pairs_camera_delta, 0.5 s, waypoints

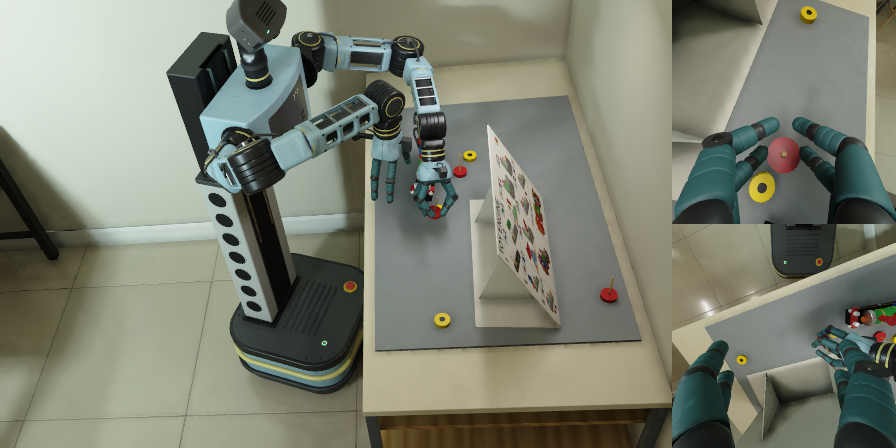R 128 -109 1653, 12 68 72, 36 -71 60, 112, tips 19 -66 131, 19 66 131, -19 66 131, -19 -66 131. L 258 -32 1846, 9 97 23, -99 12 -12, 12, tips 19 16 128, 19 -12 128, -19 -25 131, -19 24 131. Base. Camera 2213, -13 -68 -72

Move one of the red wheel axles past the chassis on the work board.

R: position x=+0 y=+0 z=+0 rotation rx=+0.1 ry=+0.0 rz=+0.0 | L: position x=-86 y=+73 z=-9 rotation rx=-4.4 ry=+13.0 rz=+3.4 grip=-1 thumb thumb_x=+0 thumb_y=+0 thumb_z=+0 index index_x=+0 index_y=+0 index_z=+0 middle middle_x=+0 middle_y=+13 middle_z=-4 ring ring_x=+0 ring_y=-12 ring_z=-4 | base forward=+0 left=+0 turn_left=+0.0
